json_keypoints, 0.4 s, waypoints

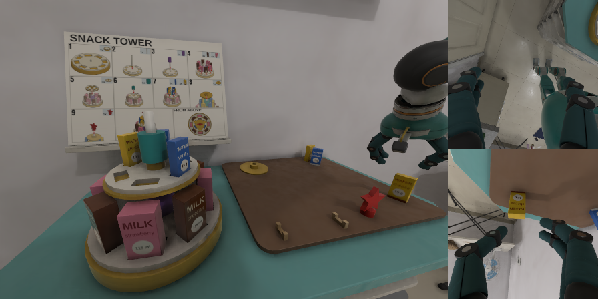R 215 -615 125, -2 -58 -82, 100 3 -5, 51, tips 0 -35 146, 12 34 147, -12 33 147. L 312 325 323, 0 0 -100, 0 -100 0, 126, tips 0 75 145, 12 -74 147, -12 -74 147. Base. Head -35 18. Camera 184 -53 264, 78 -54 -31, -57 -82 0
{"right": {"points": [217.7, -546.0, 222.9, 179.5, -616.2, 126.5, 250.5, -614.2, 123.2], "thumb": [0.0, -34.5, 145.7], "index": [11.5, 34.1, 146.5], "middle": [-11.5, 33.4, 146.6]}, "left": {"points": [311.5, 325.4, 442.5, 312.0, 252.2, 322.6, 311.7, 398.3, 322.5], "thumb": [0.0, 75.1, 145.4], "index": [11.5, -74.1, 146.5], "middle": [-11.5, -74.1, 146.5]}, "base": [0.0, 0.0, 0.000], "head": [-0.607, 0.314]}

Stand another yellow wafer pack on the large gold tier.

{"right": {"points": [208.0, -555.3, 212.5, 166.5, -626.3, 118.1, 238.1, -631.3, 117.7], "thumb": [0.0, -34.8, 145.7], "index": [11.5, 34.4, 146.6], "middle": [-11.5, 34.4, 146.7]}, "left": {"points": [310.3, 325.4, 442.0, 312.7, 251.9, 322.3, 312.4, 398.0, 321.7]}, "base": [-0.1, 0.0, 0.000], "head": [-0.605, 0.314]}
